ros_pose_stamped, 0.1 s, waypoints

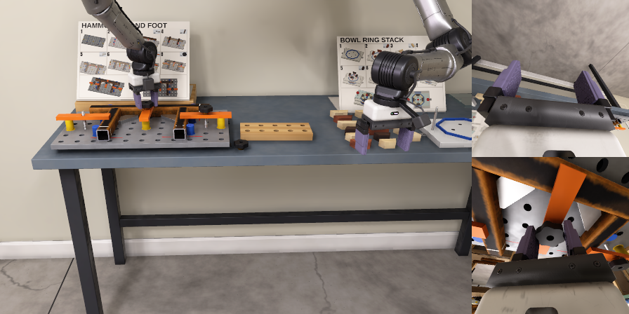R -178 -471 106, 0 0 -100, -32 95 0, 45. L 446 50 179, 0 0 -100, 0 -100 0, 94. Base. Camera 1278 -462 593, -88 18 -44, 20 98 0
right_pose: {position: {x: -0.1776, y: -0.4708, z: 0.1060}, orientation: {x: 0.161, y: -0.987, z: 0.001, w: 0.002}}
right_gripper: {position: 0.0447}
left_pose: {position: {x: 0.4456, y: 0.0499, z: 0.1794}, orientation: {x: -1.000, y: 0.000, z: 0.000, w: 0.000}}
left_gripper: {position: 0.0940}
base: {forward: 0.0000, left: 0.0000, turn_left: 0.000}

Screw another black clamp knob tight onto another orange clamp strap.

right_pose: {position: {x: -0.1766, y: -0.4714, z: 0.1063}, orientation: {x: 0.161, y: -0.987, z: 0.001, w: 0.001}}
right_gripper: {position: 0.0557}
left_pose: {position: {x: 0.4459, y: 0.0495, z: 0.1796}, orientation: {x: -1.000, y: 0.000, z: 0.000, w: 0.000}}
base: {forward: 0.0000, left: 0.0000, turn_left: -0.001}
